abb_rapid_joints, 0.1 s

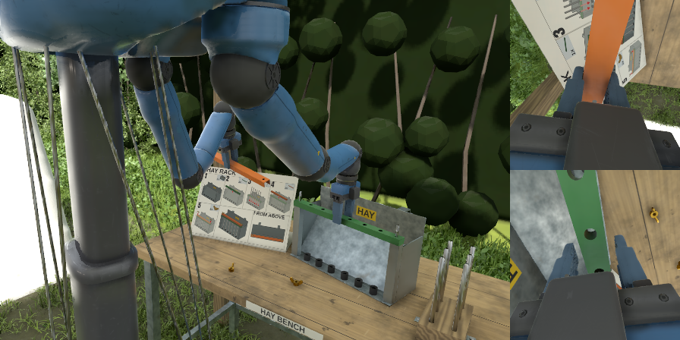R joints -23 49 42 0 -91 108, 649 28 216, 0 1 -100, -100 -8 0, 50. L joints 33 23 107 0 -113 -118, 503 493 318, 24 15 -96, -96 -8 -25, 30. Torso joints 773. Base. Camera -283 -752 687, 57 78 -26, 81 -58 3
T_ROB_R: MoveAbsJ [-23.1,49.5,41.8,0.3,-91.1,108.2], vmax, fine, tool0;
T_ROB_R: g_MoveTo 49.6;
T_ROB_L: MoveAbsJ [33.2,22.7,107.2,0.1,-113.2,-117.6], vmax, fine, tool0;
T_ROB_L: g_MoveTo 29.8;
Set_torso [773.3];
Set_base [0.0,0.0,0.0];

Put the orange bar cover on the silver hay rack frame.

T_ROB_R: MoveAbsJ [-23.0,48.6,46.5,0.3,-95.0,108.1], vmax, fine, tool0;
T_ROB_L: MoveAbsJ [33.2,22.7,107.5,0.1,-113.4,-117.6], vmax, fine, tool0;
T_ROB_L: g_MoveTo 0.0;
Set_base [-0.1,0.0,0.0];
